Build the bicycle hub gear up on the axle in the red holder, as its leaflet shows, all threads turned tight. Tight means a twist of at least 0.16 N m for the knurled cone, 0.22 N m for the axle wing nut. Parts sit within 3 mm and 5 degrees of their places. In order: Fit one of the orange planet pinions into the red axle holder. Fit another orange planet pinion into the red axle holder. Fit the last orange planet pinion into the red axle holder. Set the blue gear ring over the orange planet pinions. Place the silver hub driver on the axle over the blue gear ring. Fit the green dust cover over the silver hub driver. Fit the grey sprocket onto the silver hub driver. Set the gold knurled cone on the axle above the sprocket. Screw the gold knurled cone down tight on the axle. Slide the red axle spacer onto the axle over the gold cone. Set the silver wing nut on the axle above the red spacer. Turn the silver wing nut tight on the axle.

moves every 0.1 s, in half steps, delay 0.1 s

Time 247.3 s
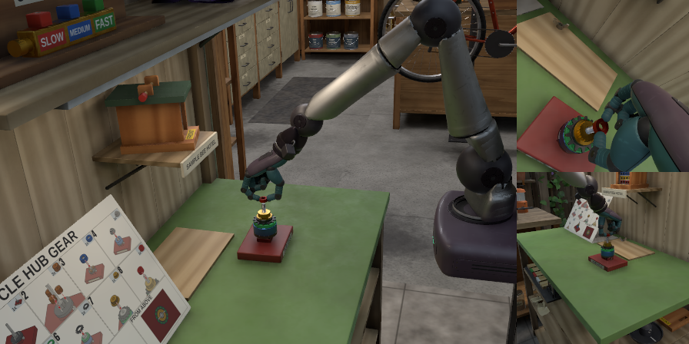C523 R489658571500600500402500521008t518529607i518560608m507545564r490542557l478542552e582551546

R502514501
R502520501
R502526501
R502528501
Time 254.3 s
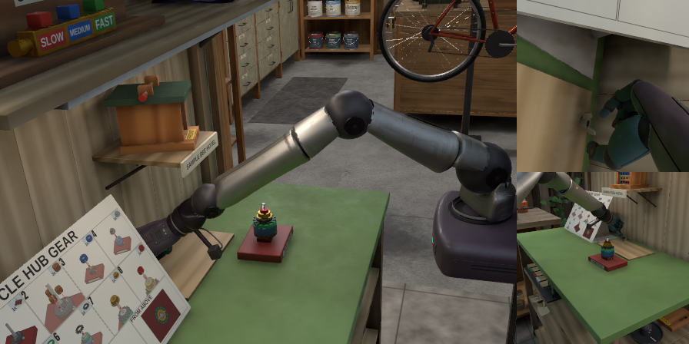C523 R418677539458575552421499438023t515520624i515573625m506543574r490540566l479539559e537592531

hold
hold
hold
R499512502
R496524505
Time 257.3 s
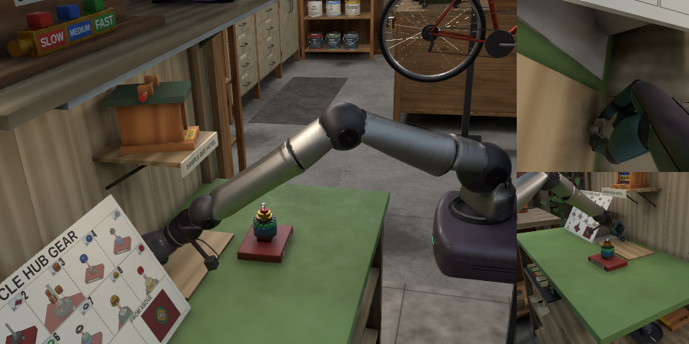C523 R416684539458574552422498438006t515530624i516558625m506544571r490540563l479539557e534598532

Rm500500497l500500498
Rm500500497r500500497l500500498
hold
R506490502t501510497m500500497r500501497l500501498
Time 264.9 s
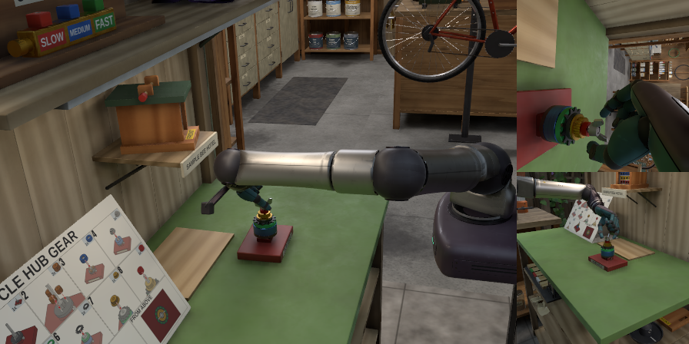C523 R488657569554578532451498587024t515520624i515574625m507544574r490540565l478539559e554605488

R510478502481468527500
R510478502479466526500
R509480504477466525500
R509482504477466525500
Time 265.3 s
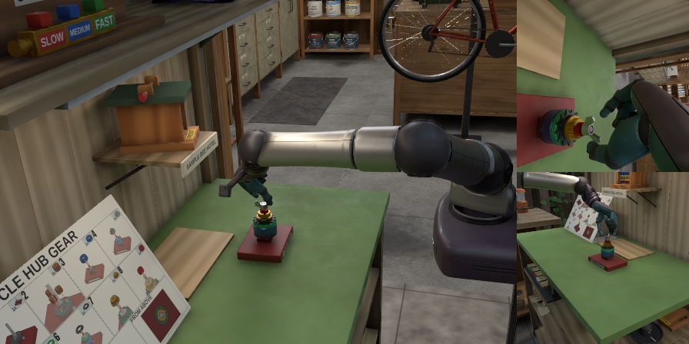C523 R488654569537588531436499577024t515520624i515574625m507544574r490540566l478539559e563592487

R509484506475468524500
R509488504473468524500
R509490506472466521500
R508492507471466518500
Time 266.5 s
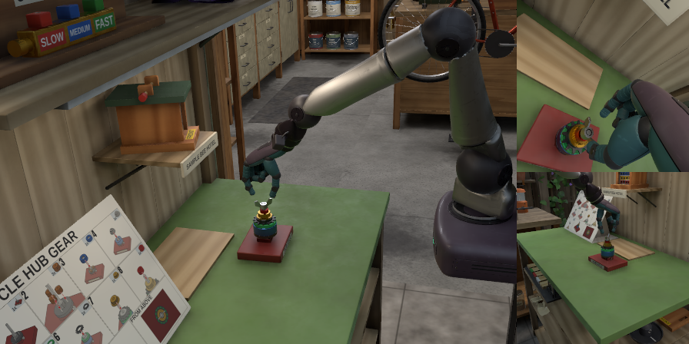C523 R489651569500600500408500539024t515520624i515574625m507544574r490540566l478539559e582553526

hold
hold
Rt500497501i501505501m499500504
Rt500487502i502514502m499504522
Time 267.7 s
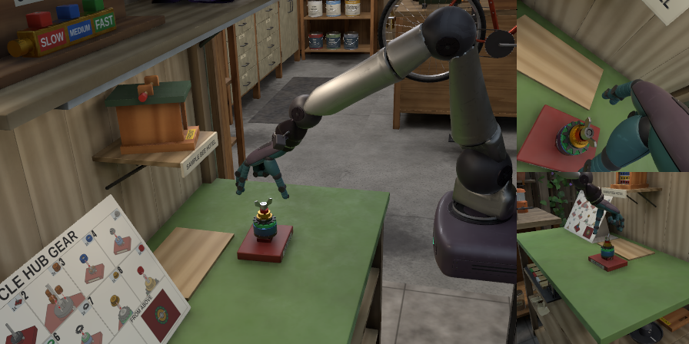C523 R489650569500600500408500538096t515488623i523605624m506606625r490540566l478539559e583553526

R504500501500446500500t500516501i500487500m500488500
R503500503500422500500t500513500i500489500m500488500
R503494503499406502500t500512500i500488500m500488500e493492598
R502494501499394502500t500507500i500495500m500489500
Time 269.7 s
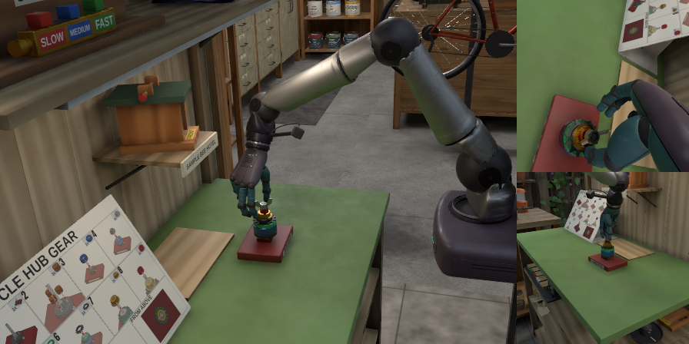C523 R487658567509599514447517417052t515514624i523580625m506580625r490540566l479539560e563561551

R513498468
R503500465
R494500467
R484500470t503503500
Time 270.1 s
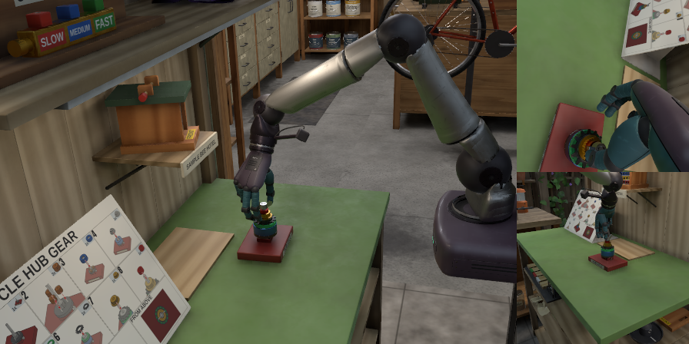C523 R489658561509598515447517417055t513510624i523580625m506580625r490540566l479539560e566559549

R475498477t503505500
R469498485t503506500
R467498497t501507500
R468498511t499508500
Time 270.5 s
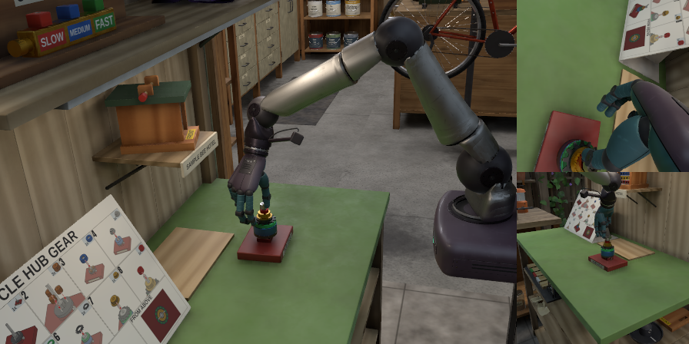C523 R485658558510598515447518417055t518510624i523580625m506580625r490540566l479539560e564560548

R472498521t497507500
R479500530t496505500
R490500535t495502500
R500500537t494499500
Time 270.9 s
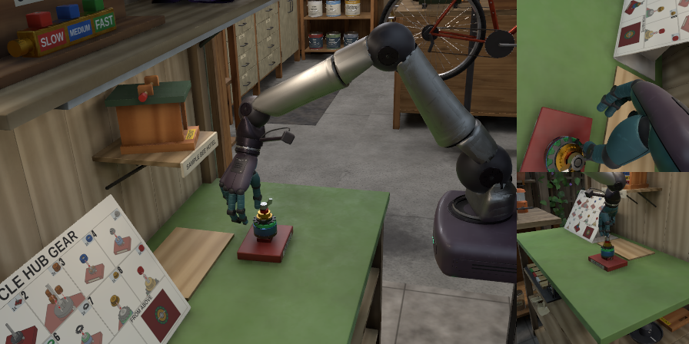C523 R480658561509598515447517417046t519519625i523580625m506580625r490540566l479539560e561563549

R511498537t494497499e497504507
R521498532t495495499
R532498523t497493500
R535498514t499492500
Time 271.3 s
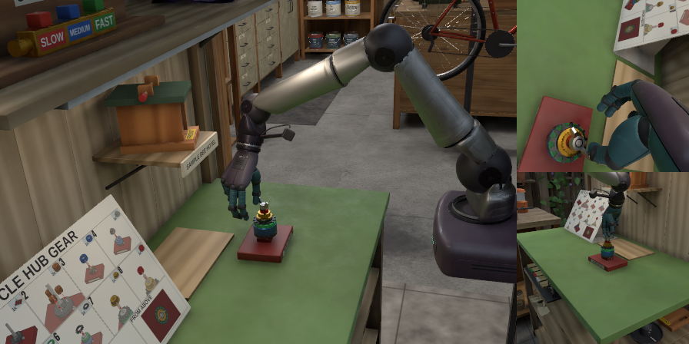C523 R482658566509598515447517417046t512519624i523580625m506580625r490540566l479539560e560563550

R538500502t501492500
R535500493t502493500
R532500480t503495501
R524500473t504497501
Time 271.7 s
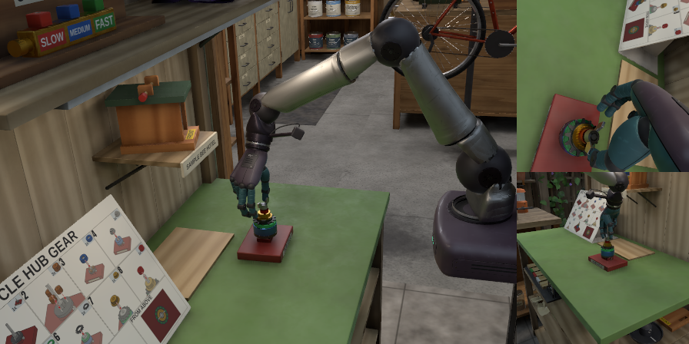C523 R487658566509598515447517417054t511512624i523580625m506580625r490540566l479539560e563561550

R513498467t505499501
R503498465t505501501
R494498467t505503500
R483498472t505505500
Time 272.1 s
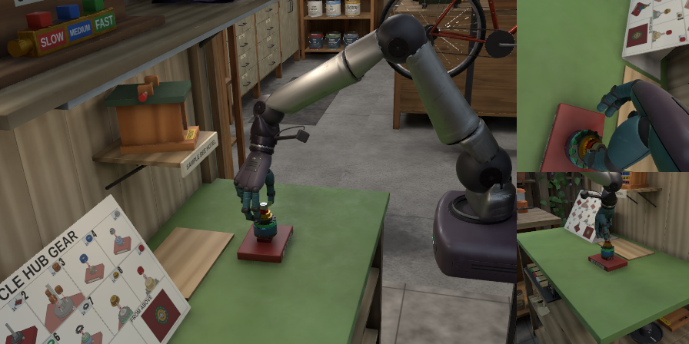C523 R489658562509598515447517417058t513508624i523580625m506580625r490540566l479539560e566559549

R474498479t504506500
R468500487t503507500
R466500499t501508500
R468500511t499509500
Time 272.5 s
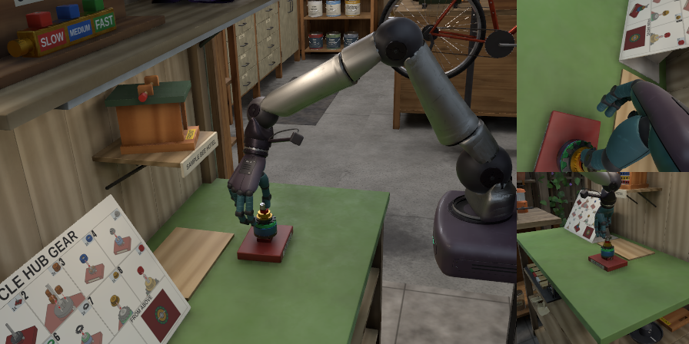C523 R485659558510598515447518417056t519509625i523580625m506580625r490540566l479539560e564560548

R474498522t497508499
R481498531t495505499
R490498535t494502499
R500498537t493499500
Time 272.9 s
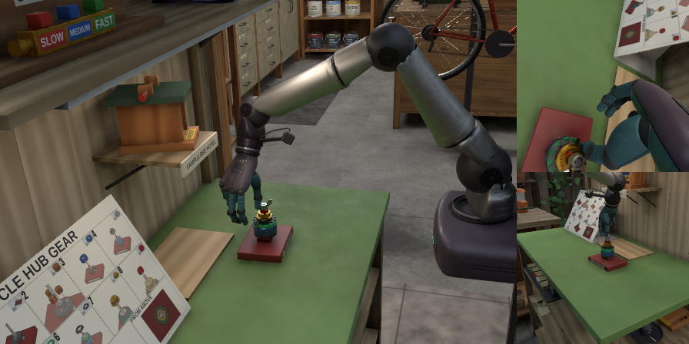C523 R481658560510598515447517417047t520518624i523580625m506580625r490540566l479539560e561563549

R511500537t494497500
R523498533t495495501
R531500525t497494501
R537498515t498493501e516488498
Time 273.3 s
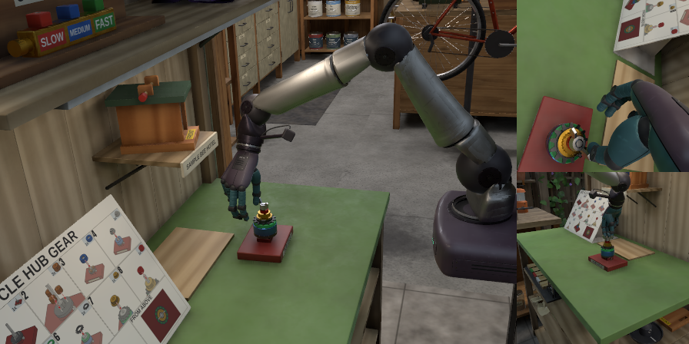C523 R482658566509598515447517417046t513519624i523580625m506580625r490540566l479539560e560563551

R538500502t500493500
R536500491t502494500
R531498482t503495500
R524498477t505496500
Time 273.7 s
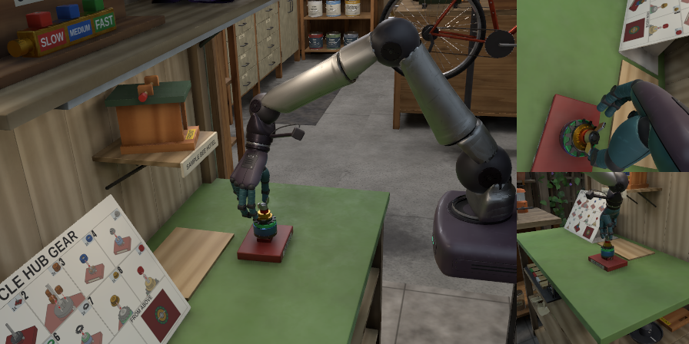C523 R487659566509598515447517417052t510513624i523580625m506580625r490540566l479539560e563561551

R515498480t505498500
Rt506500500
Rt505502500
Rt504503501
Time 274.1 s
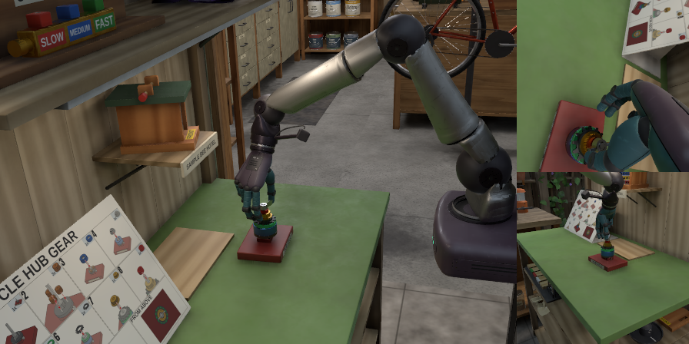C523 R489659563509598515447517417056t514509624i523580625m506580625r490540566l479539560e566559549

Rt504504501
Rt503505500
hold
Rt502505500
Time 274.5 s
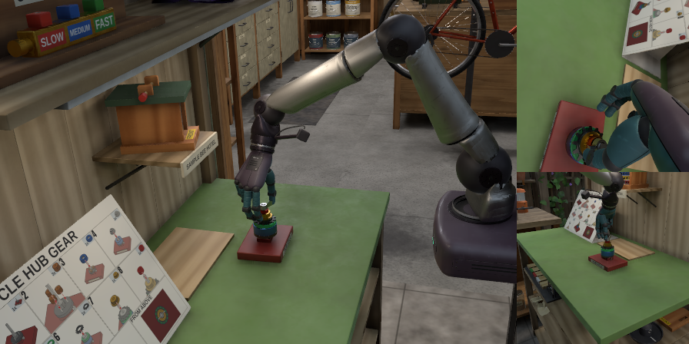C523 R490659563509598515447517417054t516511625i523580625m506580625r490540566l479539560e566559549

Rt501504500
Rt501504500
R501498492t500504500
R499498480
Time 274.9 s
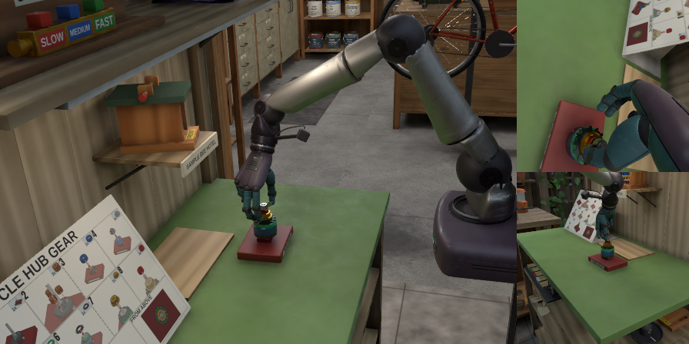C523 R490659563509598515447517417053t517512625i523580625m506580625r490540566l479539560e566559549

R492498471
R484500470t500504500
R476500475t500505500
R472500484
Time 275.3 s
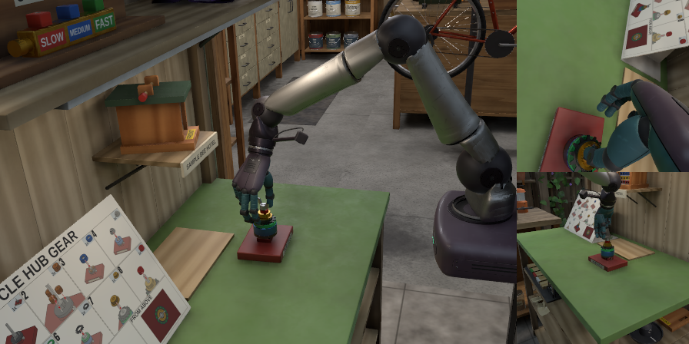C523 R488659559509598515447517417053t516512625i523580625m506580625r490540566l479539560e566559548

R469498496t499505499
R468498509t498505499
R471498518
R478500528t496502500
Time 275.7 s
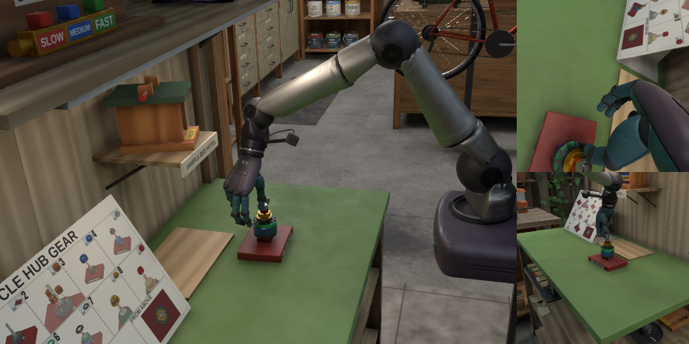C523 R483659558509598515447517417049t518516624i523580625m506580625r490540566l479539560e562561548

R488498534t496500500
R498500538t495498500
R511500537t496496500
R519500533t496495500
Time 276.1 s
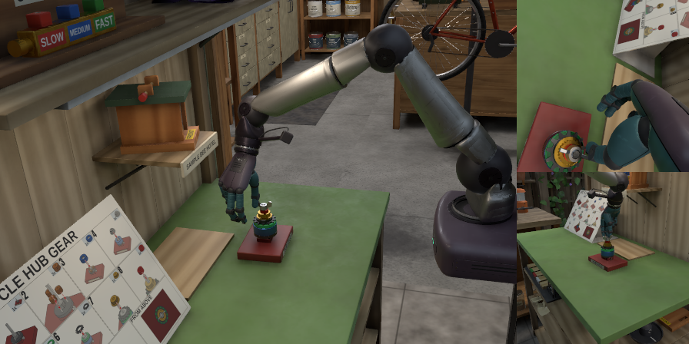C523 R480659563509598515447517417046t515519624i523580625m506580625r490540566l479539560e560563550

R529498525t498494500
R534498516t499493500e513488499
R539498505t501493500
R537500493t502494501
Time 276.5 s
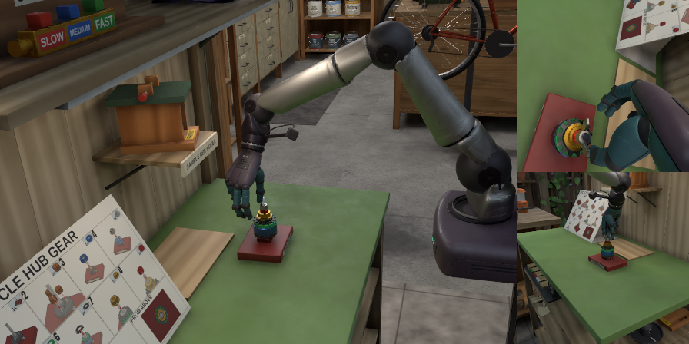C523 R484659567509598515447517417050t512515624i523580625m506580625r490540566l479539560e561562551

R533500483t503495501
R525500476
R515498467t504499500
R506498464t505501500
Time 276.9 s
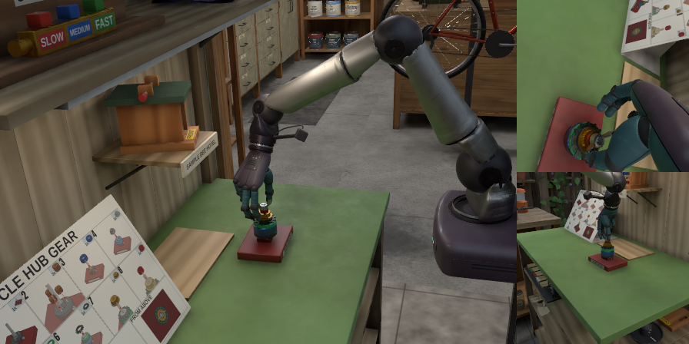C523 R489659564509598515447517417056t512509624i523580625m506580625r490540566l479539560e565560550

R496498466t505502500
R486498471t505504500
R477498478t504505500
R470500484t502507500
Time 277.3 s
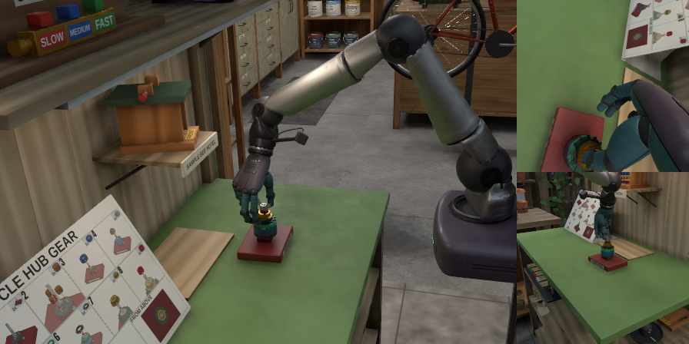C523 R488659559509598515447517417057t516508624i523580625m506580625r490540566l479539560e566559548

R467500495t501508500
R467498506t499508500
R471498518t497507500
R478498528t496505500
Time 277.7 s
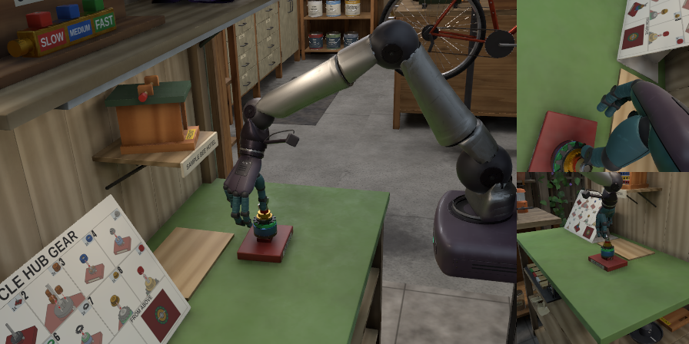C523 R483659558510598515447517417052t520513625i523580625m506580625r490540566l479539560e562561548

R488498536t494503499
R498500538t494501499
R510500539t494498500
R520500536t495496500
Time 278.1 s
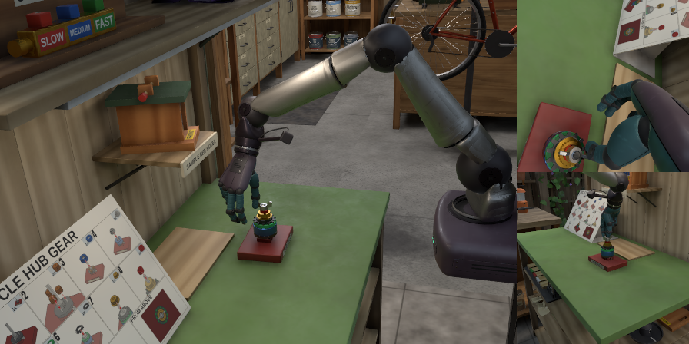C523 R480659563509598515447517417045t516520624i523580625m506580625r490540566l479539560e560563550

R528498526t496494500e510494502
R534498516t498493500
R537498504t500493501
R537500493t502493501
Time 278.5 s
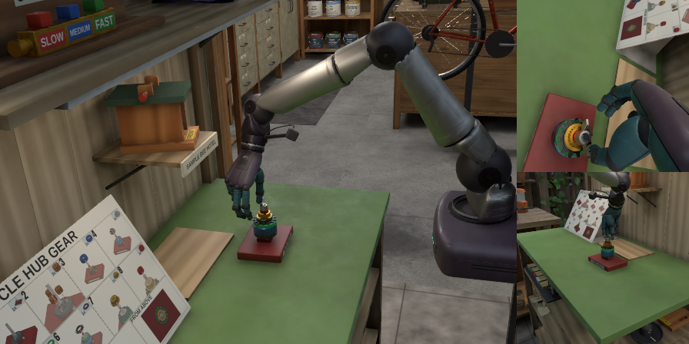C523 R484659567509598515447517417049t511516624i523580625m506580625r490540566l479539560e561562551

R533500487t503494501
R526500484t505496500
R517498496492500503500
R513496512484502509500t507499500
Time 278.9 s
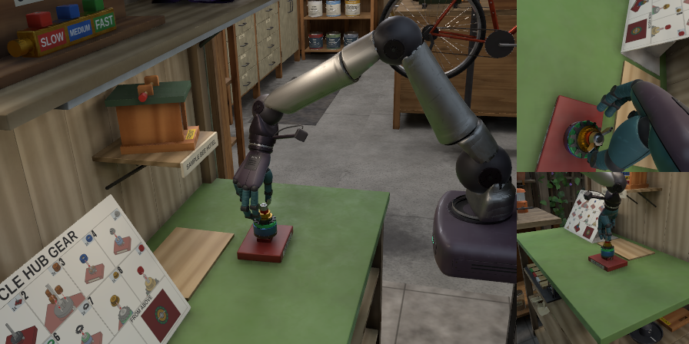C523 R489659565509598515447517417055t510510624i523580625m506580625r490540566l479539560e565560550

R508494527478502513500t508501500
R506494533476498516500t507502500
R502494527480470511500t501503500
R500498515487434506500t498503500
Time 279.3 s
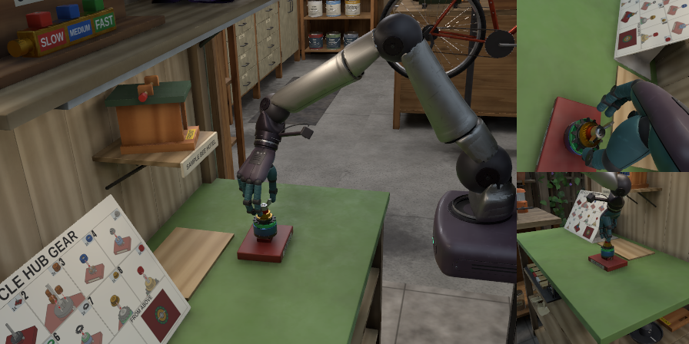C523 R490659568503600505446506416055t518510624i523580625m506580625r490540566l479539560e566560555

R500498506495404502500t497502500
R501500503498394499500e434558525
R502498501500418500500
R502498501500452500500
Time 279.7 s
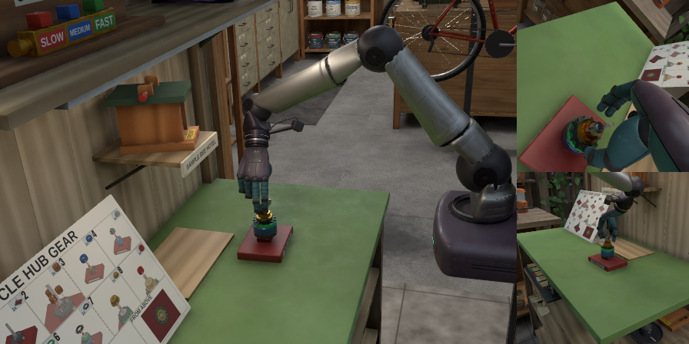C523 R489658570500600500496500400052t515513624i523580625m506580625r490540566l479539560e558566562

hold
hold
hold
R502500501t500504500i500497500m500496500
Rt500505500i500495500m500495500
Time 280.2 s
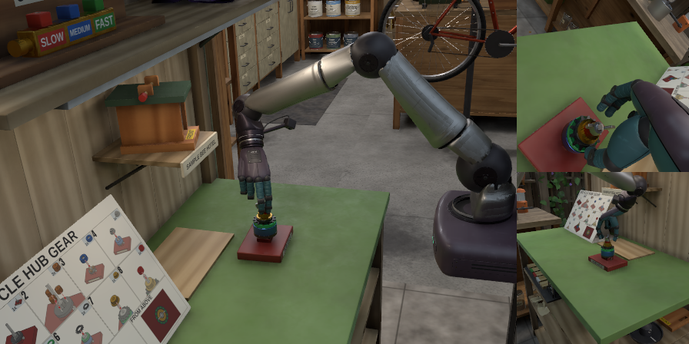C523 R489658570500600500510500400052t515513624i523580625m506580625r490540566l479539560e555570562

R502500501500498500500t500505500m500495500
Rt500504500i500495500m500495500
R502500501500496500500t500504500i500495500m500495500
Ri500495500m500495500
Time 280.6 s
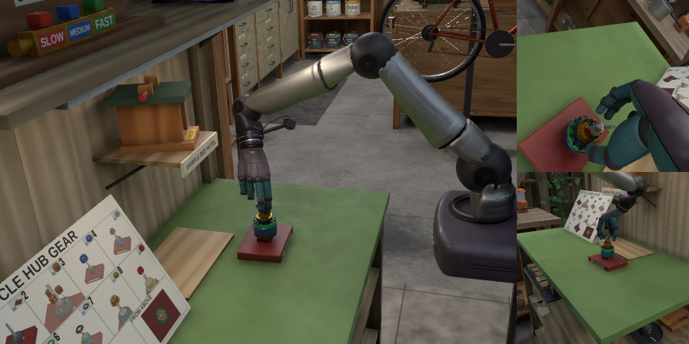C523 R489658570500600500510500401041t515518624i523575625m506574625r490540566l479539560e554570562

Rt500504500i500495500m500495500
Rt500504500i500495500m500495500
Ri500495500m500495500
Rt500504500i500495500m500495500
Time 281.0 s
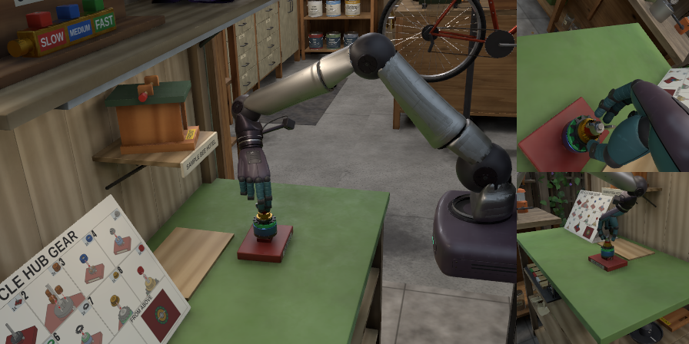C523 R489659570500600500511500401031t515523624i523568626m506568625r490540566l479539560e554570562

Rt500504500i500495500m500495500
R503498499500506500500t500504500i500495500m500495500
R503498499500534500500t499504500i500494500m500495500
R504498501500568500500t499504500i500494500m500500499
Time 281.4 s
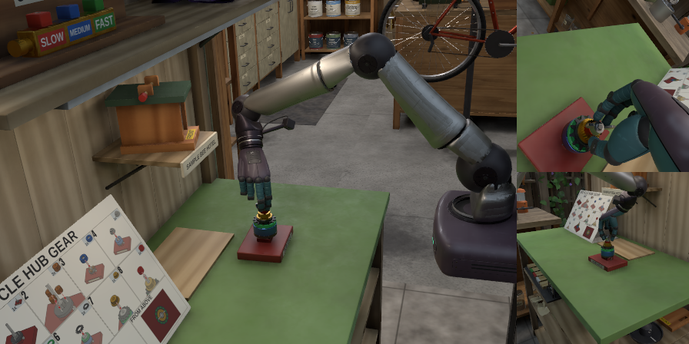C523 R489659570500600500511500401020t516527624i523562626m506562626r490540566l479539560e554570562

R503498503500594500500t500504500i500500499m500501499
R502498505500606500500t500504500i500501499
R501498503500608500500t500505500e561450462
R501498503499608502500t501507498i500496499m499495498
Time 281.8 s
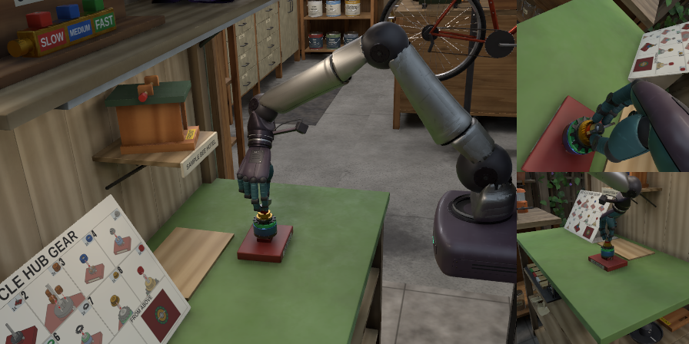C523 R490659569501600500475500403017t515531624i524560625m507564626r490540566l479539560e562563560

R500498504501608503500t503523491i498488496m499487494r500500497l500500498
R500498504501608503500t506538481i497481492m498479490
R500498504502610501500t507542477i496480491m498477488r500500497l501500497
R500496504502610501500m498477489r500500497
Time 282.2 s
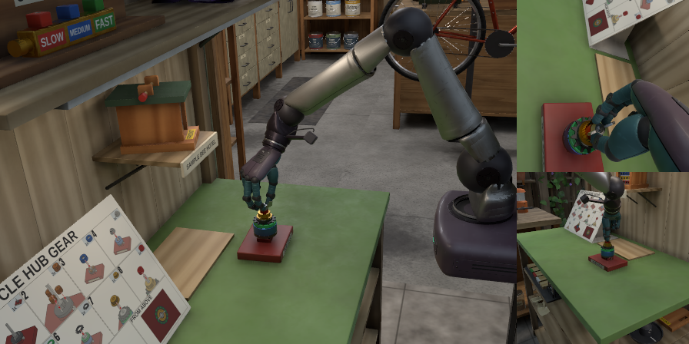C523 R490659569501600499423500436013t514533624i524557624m507564625r490540565l479539559e572556553

R500496506502606501500r500500497l501501497e538482431
R498496510502602501500r500500497
R499496513501576503500r500500497l500500498
Rr500501497l500500498
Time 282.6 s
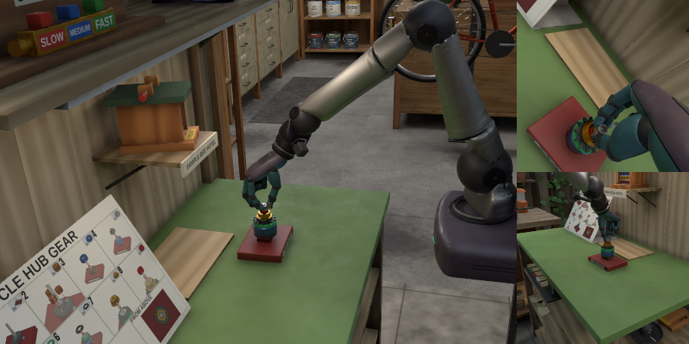C523 R490659568501600499400501498009t511535623i521554623m505562625r490540561l479540555e579552542

R501496513
R501496513502508501500t512540477i499485493r500501498l500501498
hold
hold
